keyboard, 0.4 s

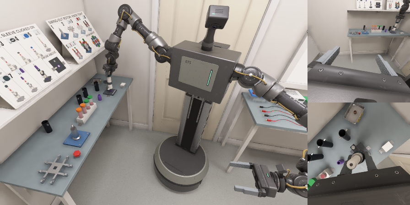R -356 644 1204, -32 91 27, 64 0 77, 34. L 350 598 320, -95 20 26, 30 20 93, 110. Base. Camera 828, 3 61 79, 100 -4 0

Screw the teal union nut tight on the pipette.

R> a2 s1 e44 x10
